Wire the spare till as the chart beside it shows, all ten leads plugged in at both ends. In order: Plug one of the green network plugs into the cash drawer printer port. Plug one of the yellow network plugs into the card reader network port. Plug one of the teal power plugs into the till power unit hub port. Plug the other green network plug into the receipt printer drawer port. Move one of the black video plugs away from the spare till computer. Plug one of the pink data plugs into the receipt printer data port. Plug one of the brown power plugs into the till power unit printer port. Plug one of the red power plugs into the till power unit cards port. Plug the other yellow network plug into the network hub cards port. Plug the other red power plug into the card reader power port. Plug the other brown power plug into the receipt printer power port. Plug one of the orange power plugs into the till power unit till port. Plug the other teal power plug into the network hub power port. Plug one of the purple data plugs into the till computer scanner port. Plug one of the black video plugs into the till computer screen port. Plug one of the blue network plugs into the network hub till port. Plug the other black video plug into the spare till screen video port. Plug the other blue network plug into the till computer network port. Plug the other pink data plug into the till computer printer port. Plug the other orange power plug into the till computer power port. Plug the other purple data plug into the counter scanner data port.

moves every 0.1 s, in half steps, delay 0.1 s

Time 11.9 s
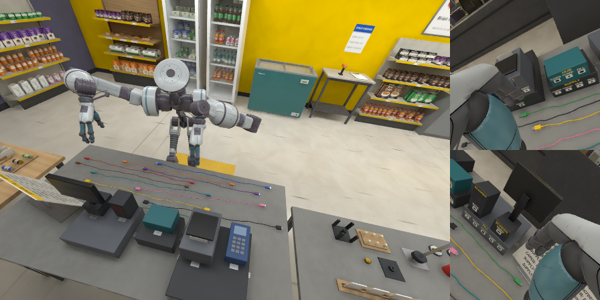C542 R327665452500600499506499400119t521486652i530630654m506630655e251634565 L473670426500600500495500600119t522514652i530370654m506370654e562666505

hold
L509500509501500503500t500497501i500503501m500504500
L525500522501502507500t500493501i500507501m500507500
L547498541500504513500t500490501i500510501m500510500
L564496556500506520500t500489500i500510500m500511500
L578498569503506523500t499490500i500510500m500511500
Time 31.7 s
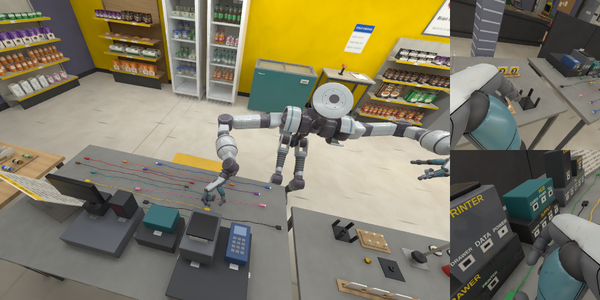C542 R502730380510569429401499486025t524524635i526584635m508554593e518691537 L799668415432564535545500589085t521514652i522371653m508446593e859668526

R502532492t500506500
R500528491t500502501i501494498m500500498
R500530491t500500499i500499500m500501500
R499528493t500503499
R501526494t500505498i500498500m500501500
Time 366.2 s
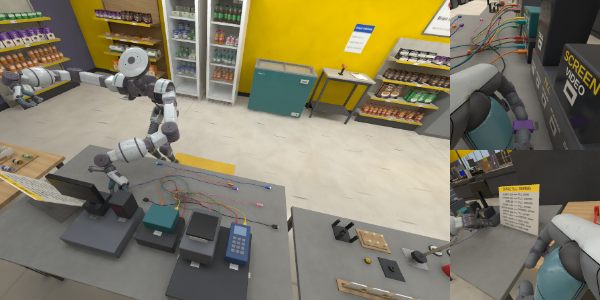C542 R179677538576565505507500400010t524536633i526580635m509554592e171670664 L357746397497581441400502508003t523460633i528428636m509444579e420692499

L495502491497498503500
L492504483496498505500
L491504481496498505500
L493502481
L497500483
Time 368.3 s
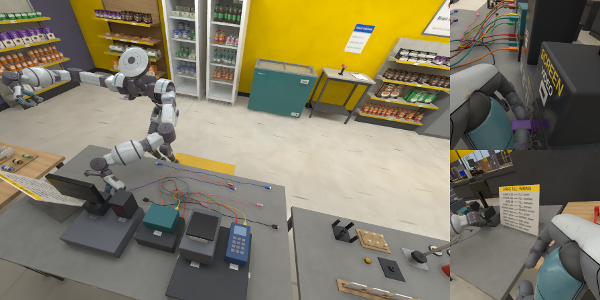C542 R179677538576565505507500400010t524536633i526580635m509554592e171670664 L354747388496579439400500506002t521459632i528428636m509444579e413694498

hold
L498502495e497490497
L500500500
L500500500
L500500500
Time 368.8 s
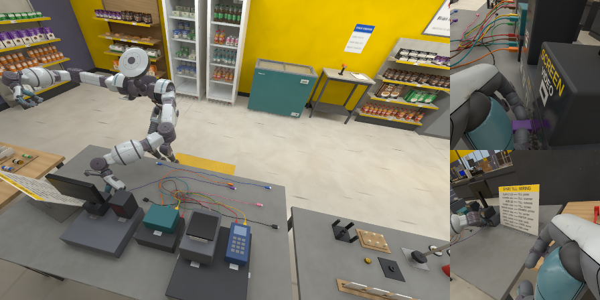C542 R178677538576565505507500400010t524536633i526580635m509554592e171671664 L354747388496579439400500506002t522459633i528428636m509444579e413693498

hold
hold
L496500500t502488494i501513493
Lt499500500i500501500
L496502500t500501500i501500500
Li501499500
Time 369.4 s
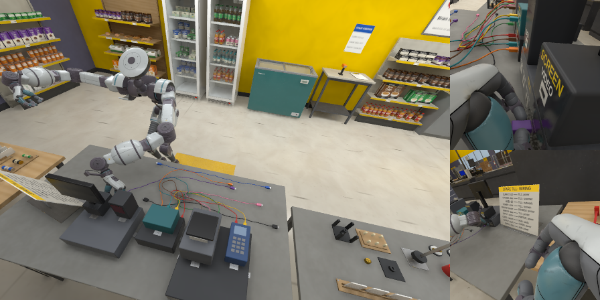C542 R179677538576565505507500400010t524536633i526580635m509554592e171670664 L354747389496579439400500506004t521460633i528427637m509444579e413693498

Lt500501500
L498498499t500502500i500500499
L499488502t500505500i499496499m500500501
L499474506t501505500i498493499m500501506
L501458522t502502501i498493499m500502509
L506452540t502499501i499497500m500502509
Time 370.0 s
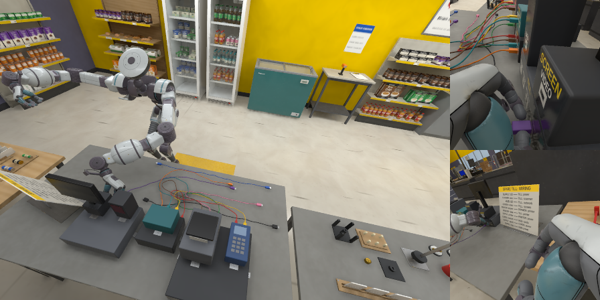C542 R178677538576565505507500400010t524536633i526580635m509554592e171671664 L354745389496579439400500507010t522464633i527422636m509445581e414692498

L515454568i500501500m500500507e557474511
L527460585500504500500m500499505
L542468581500516500500
L557478563501528503500
L560488537501536503500e620486551
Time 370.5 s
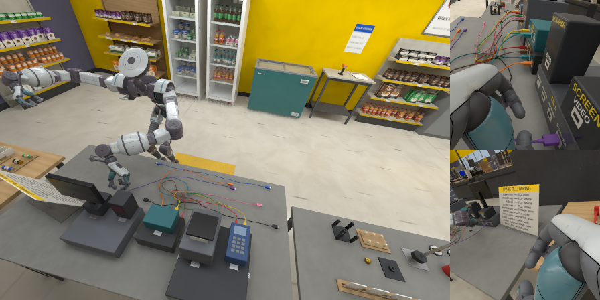C542 R178677538576565505507500400010t524536633i526580635m509554592e171671664 L358734405493578438401500511010t524463634i526420635m509445592e430687502

L560494514500538504500e610482553
L555500499498540504500
L555502495498540504500
L554500492498542504500
L555500490497542505500
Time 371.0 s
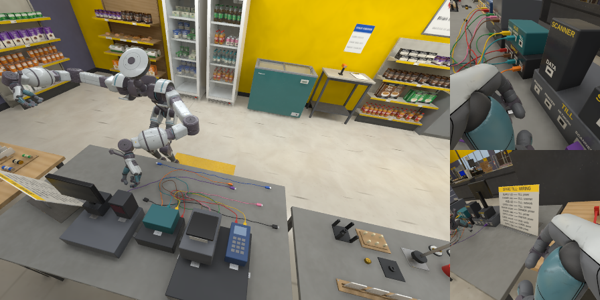C542 R178677538576565505507500400010t524536633i526580635m509554592e171671664 L373732409470577444411498545010t524463634i526420635m509445592e461684517

L555502490497542505500e578494565
L555502490497542505500e567492560
L554500487498542504500e560490556
L554504487498542504500e555492554
L554502487497540505500
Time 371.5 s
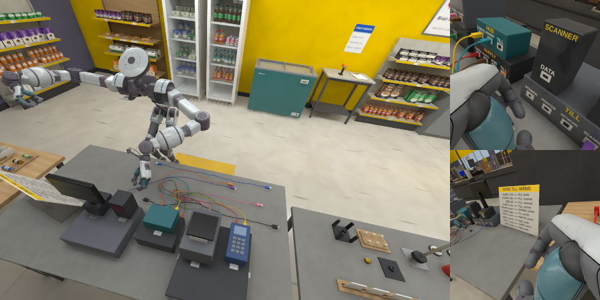C542 R179677538576565505507500400010t524536633i526580635m509554592e171670664 L384732407452576456430497571010t524463634i526420635m509445592e475683529

L556502488497540505500
L553500489497542505500
L553502489497540505500
L550502488497538505500
L546500486496534505500
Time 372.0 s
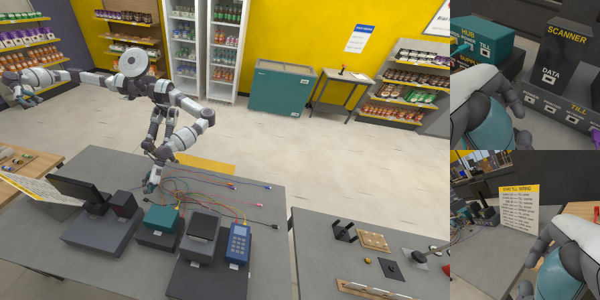C542 R179677538576565505507500400010t524536633i526580635m509554592e171671664 L396732405437574475459496591010t524463634i526420635m509445592e484681538

L542498486497532503500
L541502488498530504500
L539500487498532504500
L540506485498534504500e483542484
L539512483498538504500
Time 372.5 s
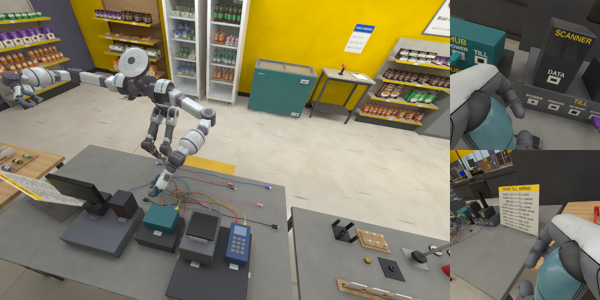C542 R179677538576565505507500400010t524536633i526580635m509554592e171671664 L406732403431571492486498599010t524463634i526420635m509445592e484683539

L531528477498536504500
L515540472497532503500
L498546475497522503500
L487540481
L487524490500502500500
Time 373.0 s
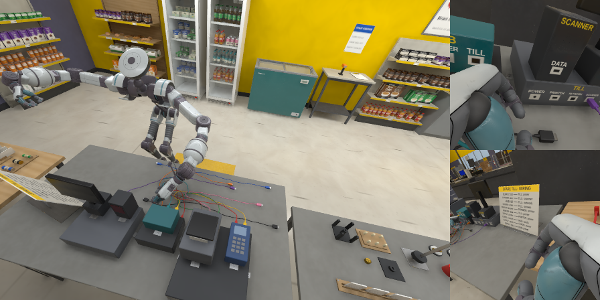C542 R179677538576565505507500400010t524536633i526580635m509554592e171671664 L411740397429569511515500599010t524463634i526420635m509445593e472696528

hold
hold
L502500501500500500500
hold
L500500500
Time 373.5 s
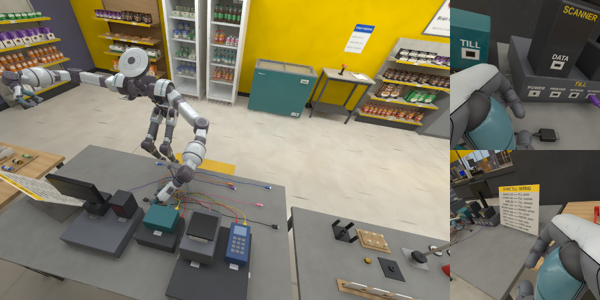C542 R179677538576565505507500400010t524536633i526580635m509554592e171671664 L410742396429569511515500599010t524463634i526420635m509445592e471697528

L491502500500502500500t500504500i499496500
L475510502500504500500t500506500i499495500
L459520503500506500500
L447524504500506500500
L447526504500506500500e483508485
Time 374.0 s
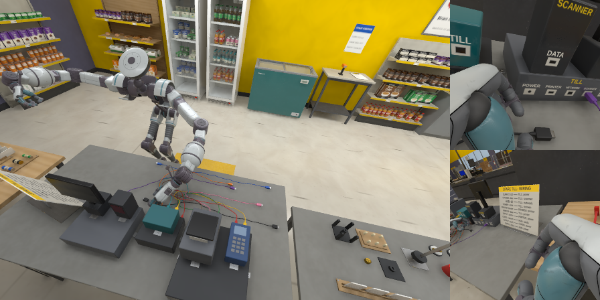C542 R179677538576565505507500400010t524536633i526580635m509554592e171671664 L406744397429569513518500598017t524468634i525416635m509445592e470698527

L456530504500506500500
L471530502
L483530503500502500500
L492520503
L497510501
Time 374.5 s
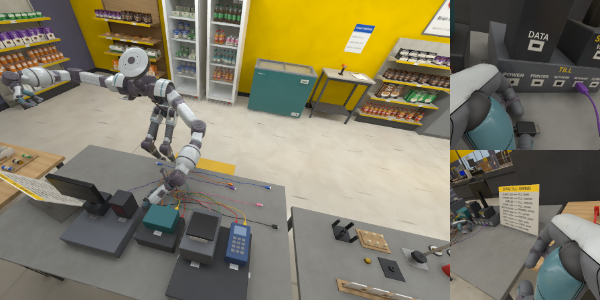C542 R178677538576565505507500400010t524536633i526580635m509554592e171670664 L396751398430570516522500598018t524469634i525415635m509445593e466701524

hold
hold
hold
Lt500498500i500502500
Lt501495500i501505500
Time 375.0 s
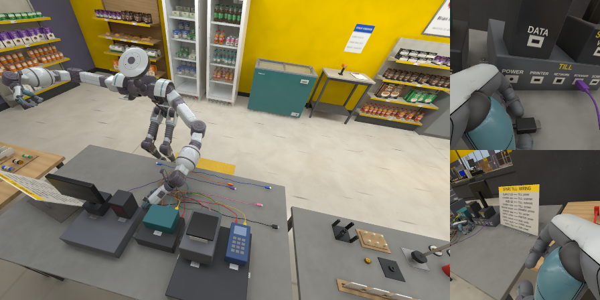C542 R179677538576565505507500400010t524536633i526580635m509554592e171670664 L396752398430570516522500598018t524469634i525415635m509445592e466702524

Li501505500
Lt500496500i501505500
Li501505500
Li500505500
Lt500498500i500505500
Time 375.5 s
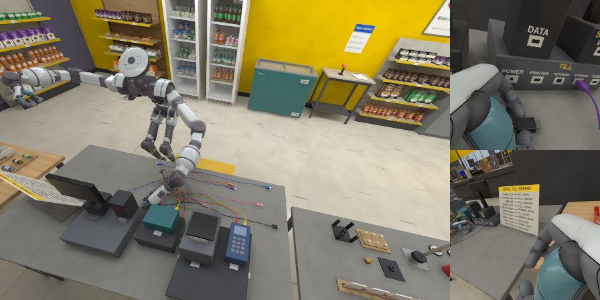C542 R179677538576565505507500400010t524536633i526580635m509554592e171670664 L396752398430570516522500598009t524464634i527422636m509445592e466702524

Lt500502500i500501500
Lt501493496i502508496m500500499
Lt502483492i504517491m500501496
L500498500t502478490i504520489
L497482501t502482492i502517491m500500496
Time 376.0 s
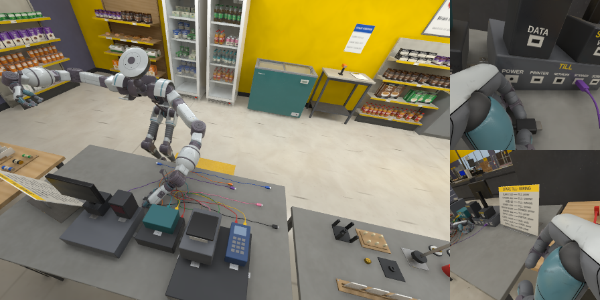C542 R179677538576565505507500400010t524536633i526580635m509554592e171670664 L396753398430570516522500598006t525462633i528426635m509445591e466702524

L494464504t502481492i502518491m500500496
L476452509t502485494i503514493m500500496
L456454519500502500500t501489495i501511494m500500496e513472501
L435468527500504500500i500511494m500500496
L421480532500506500500t501486494i501513493m500500496
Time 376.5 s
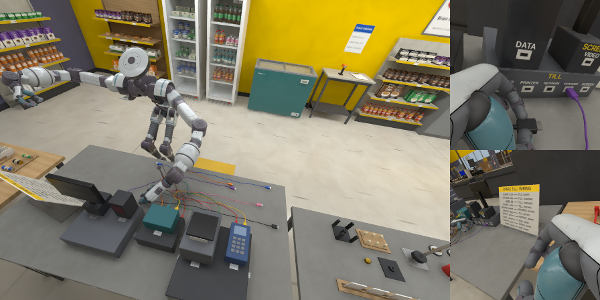C542 R179677538576565505507500400010t524536633i526580635m509554592e171670664 L390744401430570516523500597005t525462633i528426636m509446584e468697525

L413490535t501487495m500500496
L413488535499504502500m500499497e501488498
L415488536499504502500t501486494
L414488538500506500500m500499499
L414492538500506500500t501489495i502511494m500499499
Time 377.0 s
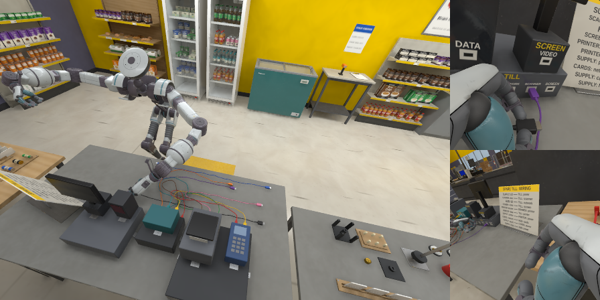C542 R179677538576565505507500400010t524536633i526580635m509554592e171670664 L371741409431570518526500597006t524462633i527426636m509445579e468695525

L413490535e487486485
L414492538t502486494i503514493e487482485
L414488538500502500500t501489495i502511494e485480484
L414490538e483482484
L413492537e479478479
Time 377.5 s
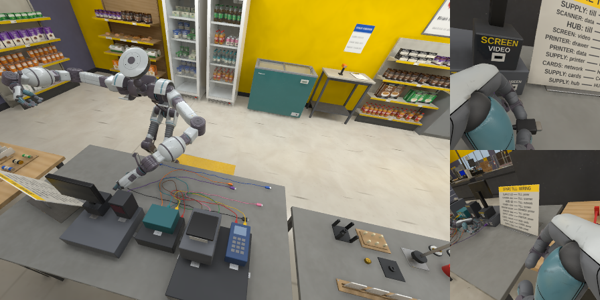C542 R179677538576565505507500400010t524536633i526580635m509554592e171670664 L347738419431570521529500596006t524462633i527426636m509444578e464691521

L414492538500498500500
L414492538
L414492538
L414492538500498500500e466472473
L413492535e462468472
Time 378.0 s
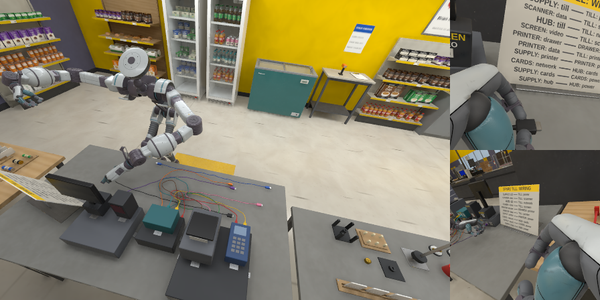C542 R179677538576565505507500400010t524536633i526580635m509554592e171670664 L327737428431570520528500596006t524462633i527426636m509444578e459686516

L414492538500498500500
L414492538
L414492538500498500500
L413492535e454504475
L413492537500498500500e452508476
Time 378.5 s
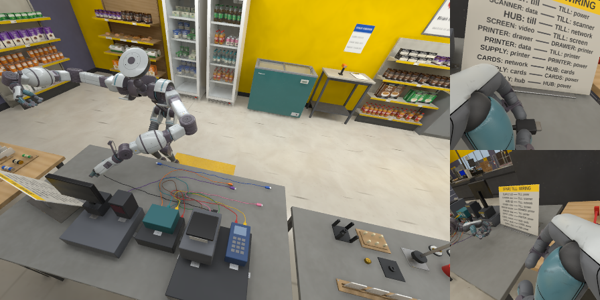C542 R179677538576565505507500400010t524536633i526580635m509554592e171671664 L303734438431570519526500596006t524462633i527426636m509444578e447682508

L415492536e451514477
L421492534500498500500e453514478
L436496528e459516483
L451496521499498502500e468512488
L473496512
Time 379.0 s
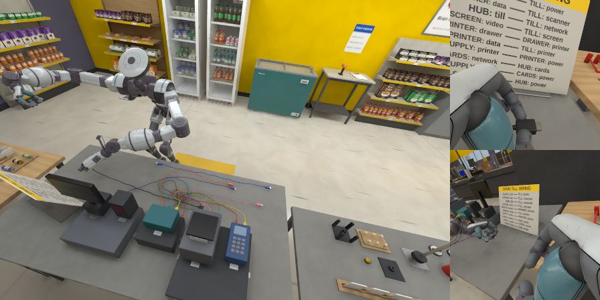C542 R178677538576565505507500400010t524536633i526580635m509554592e171670664 L285733446431570519525499597006t524462633i527426636m509444578e437685504

hold
hold
hold
hold
hold
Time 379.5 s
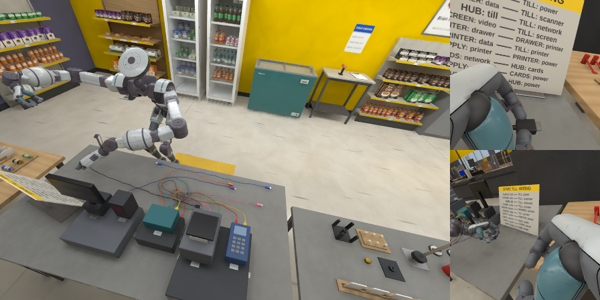C542 R179677538576565505507500400010t524536633i526580635m509554592e171670664 L282733448430569518525500597006t524462633i527426636m509444578e435686503

L484492506
L469486514
L456480519t501487495i503513493
L453480520498498499500t500489496i502512494
L453478520e462496487
L455480521500498500500e464492488
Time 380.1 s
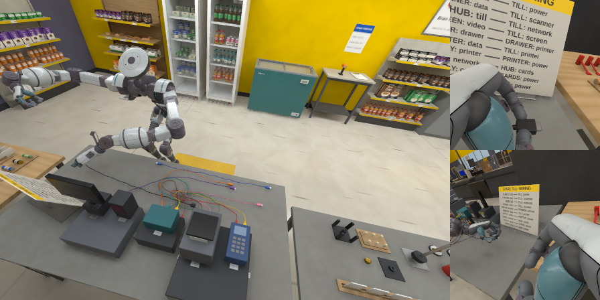C542 R178677538576565505507500400010t524536633i526580635m509554592e171670664 L275729451430569517524500597006t523462633i527426636m509444578e429686501

L456480519e464492488
L456480519
L454480519
L453478520
L455480521500498500500e458492490
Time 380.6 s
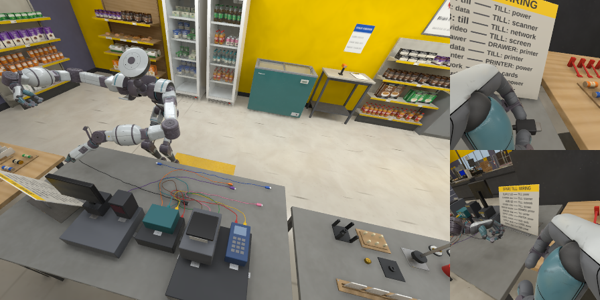C542 R179677538576565505507500400010t524536633i526580635m509554592e171670664 L263724456430569517524500597006t523462633i527426636m509444578e420685498

L455480521
L456480519
L453480520
L454480519498498499500e459490492
L453478520
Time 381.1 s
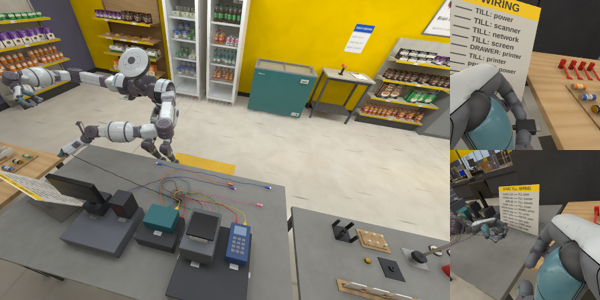C542 R179677538576565505507500400010t524536633i526580635m509554592e171670664 L252719461430569516523500597006t523462633i527426636m509444578e410684496

L455478521
L455478521
L459482518500498500500e462488496
L465484515
L478490510
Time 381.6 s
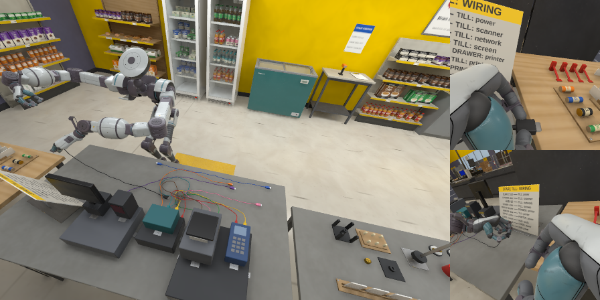C542 R178677538576565505507500400010t524536633i526580635m509554592e171670664 L241714466430570515522500598006t523462633i527426636m509444578e400681495

hold
hold
hold
hold
hold
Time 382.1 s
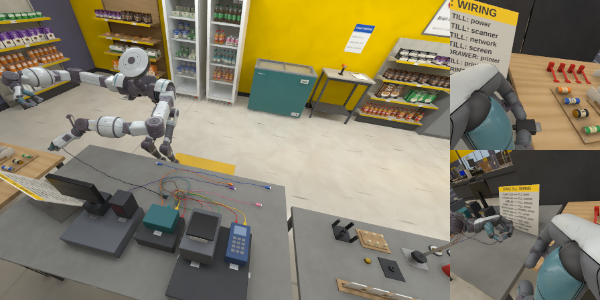C542 R179677538576565505507500400010t524536633i526580635m509554592e171670664 L238713467430570515521500598006t523462633i527426636m509444578e397680495

L494482504500498500500
L487462509
L481448513500496500500t501488495i503513493e477468498
L478446514500496500500t501489495i503512493e478464499
L479444512500496500500e474464499
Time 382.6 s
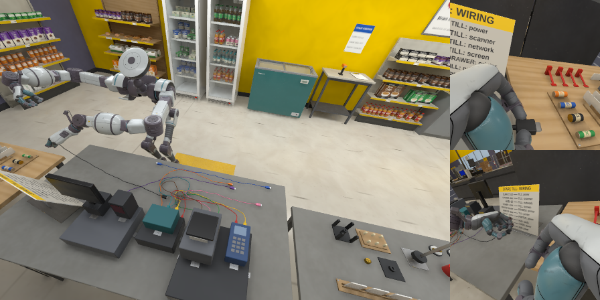C542 R179677538576565505507500400010t524536633i526580635m509554592e171670664 L235704470429569513519500598006t523462633i528426636m509444578e393675494

L481444513500496500500e476466500
L481444513500496500500e478466501
L481444513500496500500e475466502
L481444513500494500500e472464503
L481446513
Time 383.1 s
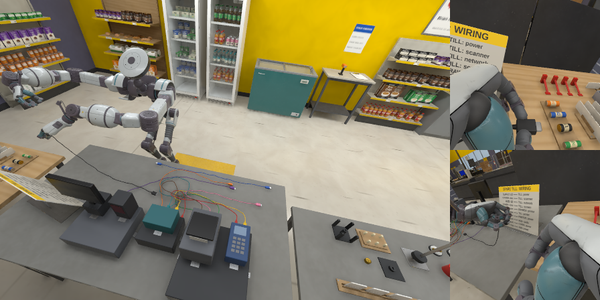C542 R179677538576565505507500400010t524536633i526580635m509554592e171670664 L230691473429569511516500599006t523462633i528426636m509444578e389669495

L482450511498496499500
L485460509
L490476507500498500500
L497490503
L500498500
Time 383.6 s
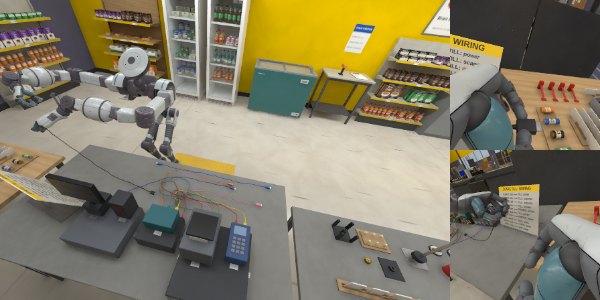C542 R178677538576565505507500400010t524536633i526580635m509554592e171670664 L227682475429570509513500599006t523462633i528426636m509444578e383662495

hold
hold
hold
hold
hold
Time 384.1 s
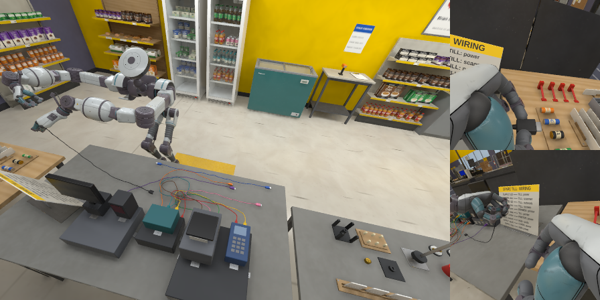C542 R179677538576565505507500400010t524536633i526580635m509554592e171670664 L227681475429570509513500599006t523462633i528426636m509444578e383662495

hold
hold
hold
L496488489500492500500
L494478480500484500500e480476504
L504480467500476500500t501488495i501513493
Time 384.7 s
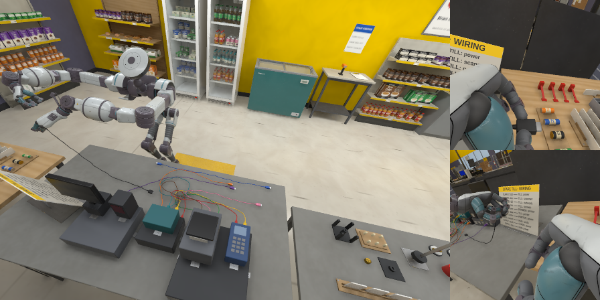C542 R179677538576565505507500400010t524536633i526580635m509554592e171670664 L226681474429570508511500599006t523462633i528426636m509444578e383662495

L525498456500472500500i501512493
L553524447500470500500t501489496i501511494e519506498
L572546445500472500500e539514496
L581558445500472500500e546526495
L581558445498472499500i502512494e544530496
